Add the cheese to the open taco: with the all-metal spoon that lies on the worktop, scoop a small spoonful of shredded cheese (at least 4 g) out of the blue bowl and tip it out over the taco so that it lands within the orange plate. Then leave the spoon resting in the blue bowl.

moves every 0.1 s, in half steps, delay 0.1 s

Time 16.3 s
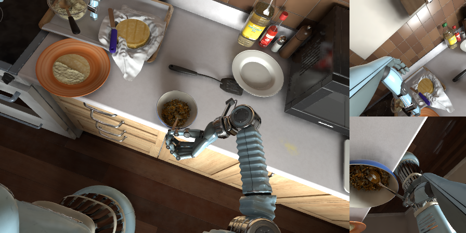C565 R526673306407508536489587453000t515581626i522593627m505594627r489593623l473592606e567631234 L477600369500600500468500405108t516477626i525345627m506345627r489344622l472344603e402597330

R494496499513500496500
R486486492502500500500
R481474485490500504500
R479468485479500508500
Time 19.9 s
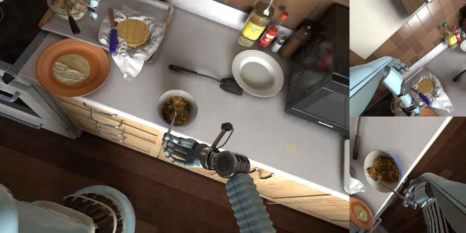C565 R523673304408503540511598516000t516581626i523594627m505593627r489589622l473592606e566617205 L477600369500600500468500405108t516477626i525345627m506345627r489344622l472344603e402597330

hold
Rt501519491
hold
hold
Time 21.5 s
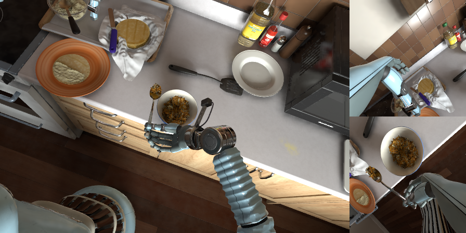C565 R508666309403503523507599515000t516581626i523594627m505593627r489589622l473592606e568627219 L477600369500600500468500405108t516477626i525345627m506345627r489344622l472344603e402597330

R426496541500484500500
R422496542498486500500
R416498543500488500500
R414502541500492500500
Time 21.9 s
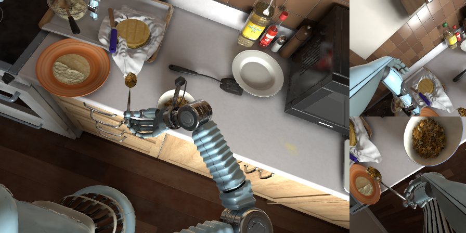C565 R489665319400503508504599515000t516581626i523594627m505593627r489589622l473592606e565636239 L477600369500600500468500405108t516477626i525345627m506345627r489344622l472344603e402597330

R411506540500494500500
R410508540500494500500
R410512540500496498500
R411514540500496498500t500519491i499485494
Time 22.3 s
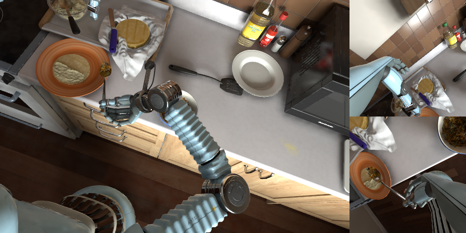C565 R471666327400503502504599515000t516581626i523594627m505593627r489589622l473592606e556641258 L477600369500600500468500405108t516477626i525345627m506345627r489344622l472344603e402597330

R411516540498496500500
R413518539498496500500i497487494
R419524538498496500500i495491497
R431526532494494501500
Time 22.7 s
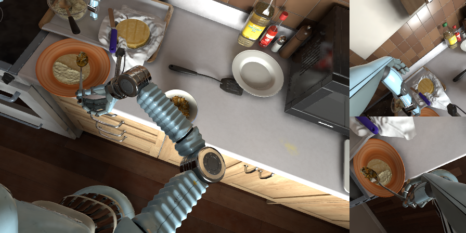C565 R449671337400504497504599513000t515580626i525592627m505593627r489590622l473592606e543644275 L477600369500600500468500405108t516477626i525345627m506345627r489344622l472344603e402597330

R452520518485500509500i497487495
R470510503476508514500
R479500496472512517500
R479494496473514519500i498485494 L500498498
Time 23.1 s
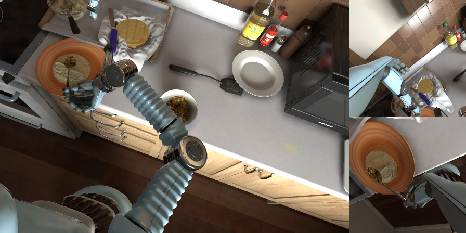C565 R440674341400498497498600502000t514581626i523594627m505593627r489589622l473592606e532647283 L477600369500600500468500405108t516477626i525345627m506345627r489344622l472344603e402597330

R479492498473516519500
R482488499471516517500
R486484500471514517500t502519491i500484493r500499500
R486482502472512517500
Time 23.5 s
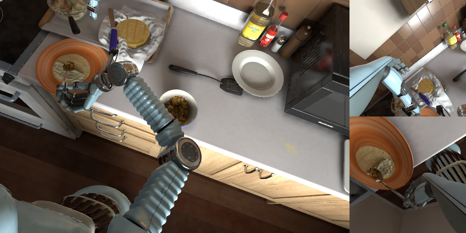C565 R435671341402484512481596478000t514581626i520594627m505592626r489589622l473592606e530651283 L477600369500600500468500405108t516477626i525345627m506345627r489344622l472344603e402597330

R489482506472512517500
R491482508471514517500t503519491i502483492m501493497
R493482507471514517500
R493482509473512519500i500484493
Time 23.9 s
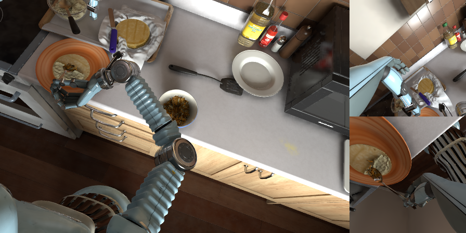C565 R433667343407475527466585460000t514580626i524592626m506593626r489590622l473592606e527654283 L477600369500600500468500405108t516477626i525345627m506345627r489344622l472344603e402597330

R494480513473512519500i496492497e494508501
R496478515473514519500t503521490i496496499r500496498
R501476518473514519500
R501476520473514519500t503520491i497490496
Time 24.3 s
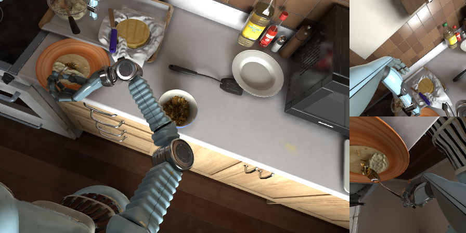C565 R432663346413470540452571449000t514580626i526592626m506593627r488591623l473592606e525656283 L477600369500600500468500405108t516477626i525345627m506345627r489344622l472344603e402597330

R502476522473514519500
R502476524473514519500
R506476525471512517500
R509478527471512517500
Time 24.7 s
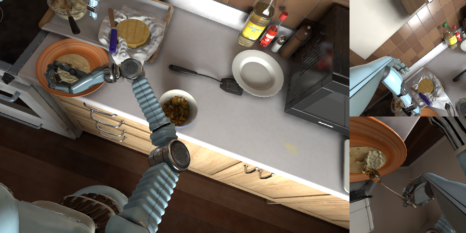C565 R433657352423469556437551441000t514581626i526593626m506593627r488591622l473592606e523658283 L477600369500600500468500405108t516477626i525345627m506345627r489344622l472344603e402597330

R509480527473514519500
R509482529473514519500
R511484529471512517500
R513486530471512517500t504519491i496488496e507490503
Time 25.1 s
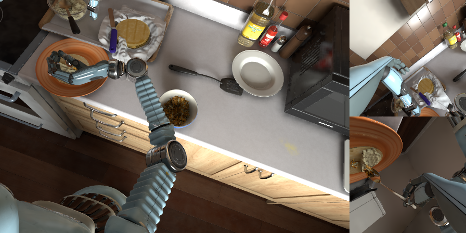C565 R436653360434474571425524439000t514581626i526593626m506593627r488591622l473592606e521659283 L477600369500600500468500405108t516477626i525345627m506345627r489344622l472344603e402597330

R513488530473514519500e519476505
R515490530474514517500e519476505
R515494526476512514500i498486495e513482504
R512496520482508511500e510486500
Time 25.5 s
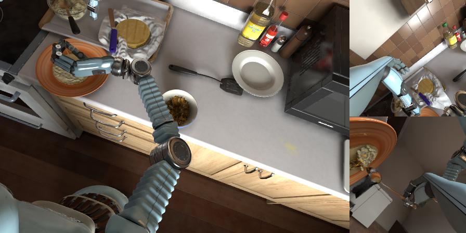C565 R439651367444481580418503443000t515581626i523594627m506593627r488590622l473592606e523656284 L477600369500600500468500405108t516477626i525345627m506345627r489344622l472344603e402597330

R508498511491504506500
hold
hold
hold
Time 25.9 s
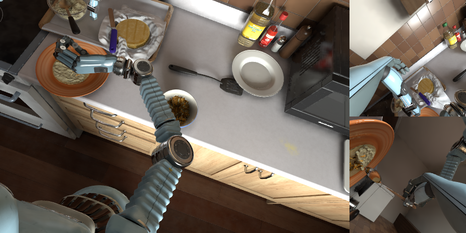C565 R441651370448486584416494447000t515581626i525593627m506593627r488591622l473592606e525654284 L477600369500600500468500405108t516477626i525345627m506345627r489344622l472344603e402597330

hold
R500498498
R497498496
hold
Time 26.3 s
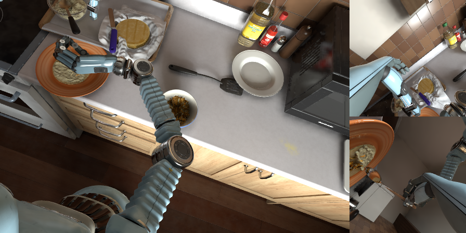C565 R441650370448486584416494447000t515581626i525593627m506593627r488591622l473592606e525654284 L477600369500600500468500405108t516477626i525345627m506345627r489344622l472344603e402597330

R500498498
hold
hold
R501484494503496495500
R504468485508490488500e520458511
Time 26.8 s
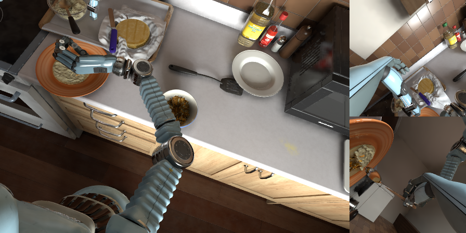C565 R441650369447486584416494446000t515581626i525593627m506593627r488591622l473592606e525654284 L477600369500600500468500405108t516477626i525345627m506345627r489344622l472344603e402597330

R510458476513486483500e530438511
R523456468517482479500e535434504
R543462456517482479500e545440492
R560472447515482479500
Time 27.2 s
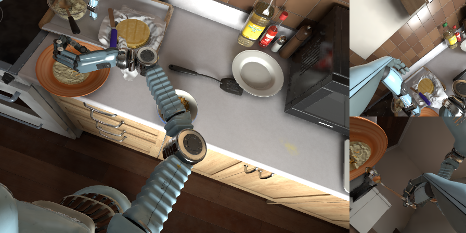C565 R444641363436485576423512437000t515581626i525593627m506593627r488591622l473592606e531642286 L477600369500600500468500405108t516477626i525345627m506345627r489344622l472344603e402597330

R569480441513484482500
R575484438511486484500
R576488436510488486500
R578492436510488488500
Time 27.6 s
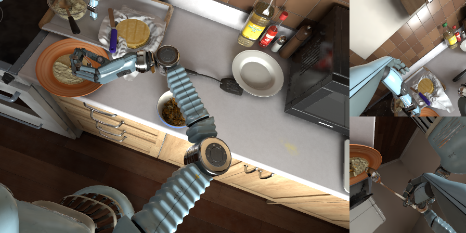C565 R459637349427488567433528432000t515581626i525593627m506593627r488591622l473592606e544634279 L477600369500600500468500405108t516477626i525345627m506345627r489344622l472344603e402597330

R579494438510488488500
R579498438510488486500e544470448
R578504436510486486500
R578506436512486486500
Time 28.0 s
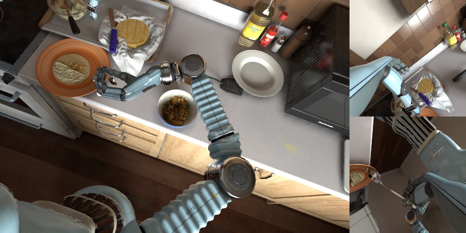C565 R477636335420491560442540429000t515581626i525593627m506593627r488591622l473592606e555628266 L477600369500600500468500405108t516477626i525345627m506345627r489344622l472344603e402597330

R579510438513486483500
R579512438513484483500t505519491
R579514438511484482500
R579516440513484482500
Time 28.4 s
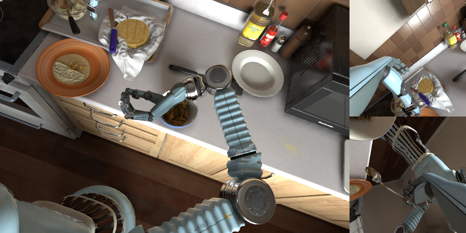C565 R494639320414495550455553428000t516581626i525593627m506593627r488590622l473592606e562624254 L477600369500600500468500405108t516477626i525345627m506345627r489344622l472344603e402597330

R579518440513484483500
R577520440513484482500
R574522445511486482500
R568522450511488484500
